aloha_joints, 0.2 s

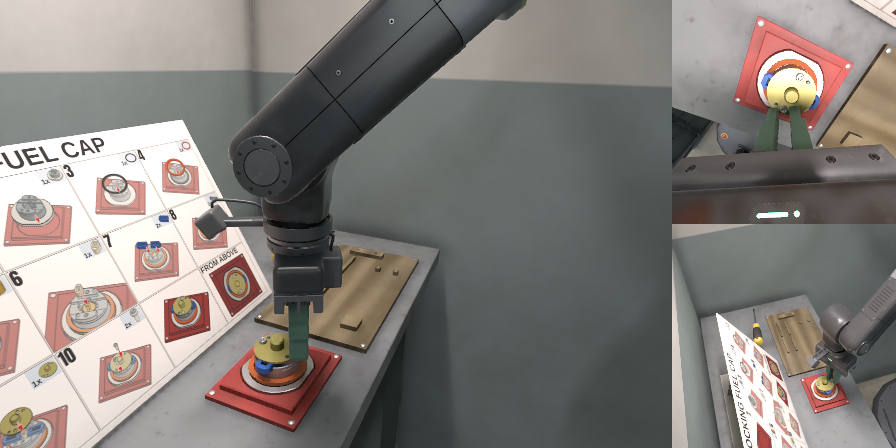R joints -23 46 87 0 46 -15, 548 141 48, 0 0 -100, 63 -78 0, 13. Torso joints 469. Base. Camera 295 455 344, 51 -78 -35, -83 -56 2
[-0.410, 0.802, 1.526, 0.002, 0.810, -0.270, 0.11, 0.469, 0.000, 0.000, 0.000]

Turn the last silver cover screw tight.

[-0.407, 0.805, 1.522, 0.002, 0.813, -0.434, 0.11, 0.469, 0.000, 0.000, 0.000]
